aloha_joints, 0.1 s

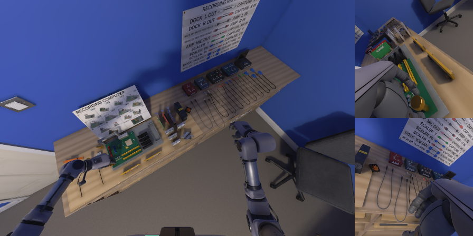R joints -7 19 124 14 -78 10, 432 -330 247, 0 0 -100, 100 2 0, 32, tips 15 23 124, 23 70 125, 5 70 126, -13 70 122, -33 70 109. L joints -28 51 95 89 -51 -78, 262 448 74, -1 1 -100, -49 87 2, 16, tips 14 -25 124, 22 -68 125, 5 -43 66, -12 -41 59, -27 -38 54. Torso joints 776. Base. Head 0 66. Camera 220 0 926, 41 0 -91, 0 -100 0
[-0.484, 0.893, 1.654, 1.550, -0.888, -1.358, 0.17, 0.014, -0.025, 0.124, 0.022, -0.068, 0.125, 0.005, -0.043, 0.066, -0.012, -0.041, 0.059, -0.027, -0.038, 0.054, -0.123, 0.324, 2.161, 0.246, -1.367, 0.166, 0.33, 0.015, 0.023, 0.124, 0.023, 0.070, 0.125, 0.005, 0.070, 0.126, -0.013, 0.070, 0.122, -0.033, 0.070, 0.109, 0.776, 0.000, 0.000, 0.000, 0.002, 1.148]

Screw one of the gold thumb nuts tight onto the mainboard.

[-0.643, 0.886, 1.771, 1.318, -0.538, -0.835, 0.16, 0.014, -0.025, 0.125, 0.022, -0.068, 0.126, 0.005, -0.043, 0.073, -0.012, -0.040, 0.064, -0.027, -0.038, 0.058, -0.122, 0.324, 2.161, 0.244, -1.367, 0.165, 0.33, 0.015, 0.023, 0.124, 0.023, 0.070, 0.125, 0.005, 0.071, 0.125, -0.013, 0.070, 0.122, -0.033, 0.070, 0.109, 0.776, 0.000, 0.000, 0.000, 0.002, 1.148]
